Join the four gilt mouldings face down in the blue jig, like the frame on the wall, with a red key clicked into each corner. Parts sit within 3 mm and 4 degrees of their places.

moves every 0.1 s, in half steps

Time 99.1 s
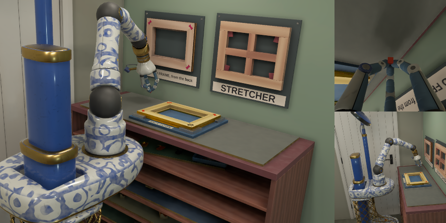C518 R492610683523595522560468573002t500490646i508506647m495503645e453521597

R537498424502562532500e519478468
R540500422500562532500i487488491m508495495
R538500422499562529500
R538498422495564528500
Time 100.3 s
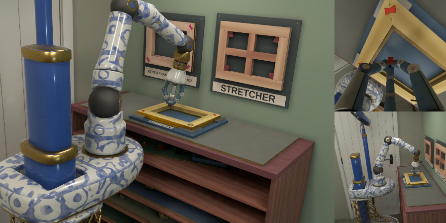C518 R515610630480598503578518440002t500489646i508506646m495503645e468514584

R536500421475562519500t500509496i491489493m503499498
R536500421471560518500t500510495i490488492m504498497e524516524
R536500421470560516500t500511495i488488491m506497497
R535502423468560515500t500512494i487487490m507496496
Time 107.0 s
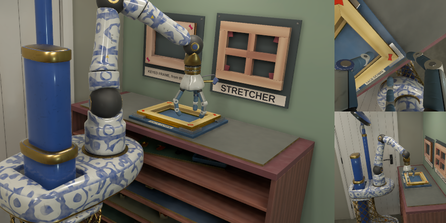C518 R534604587507600504467506406085t500449647i544525647m457525647e457509572

R498426499509500484500
R498426499507500485500
R500432500503500490500
R499444502
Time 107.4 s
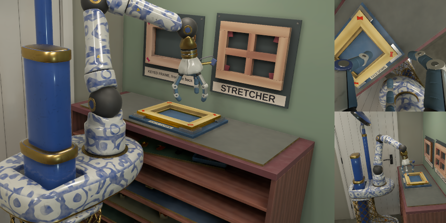C518 R533588587517598508468513406090t500447646i546526646m454526647e444511575

R502466501
R502484501
R500494500
hold
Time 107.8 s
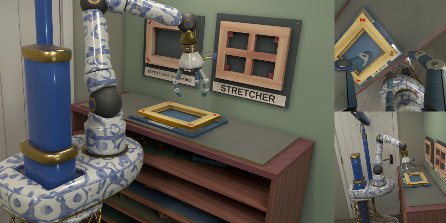C518 R533585587516598508468513406090t500447646i546526646m454526647e443511576

hold
hold
hold
hold
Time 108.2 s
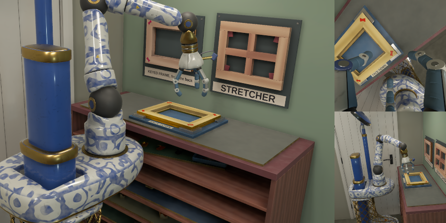C518 R533585587516598508468513406090t500447646i546526646m454526647e443511576

hold
hold
hold
hold
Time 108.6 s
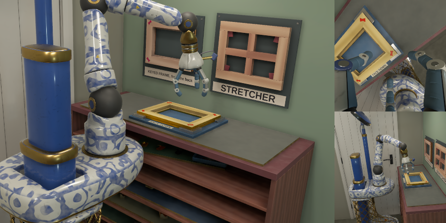C518 R533585587516598508468513406090t500447646i546526646m454526647e443511576

done
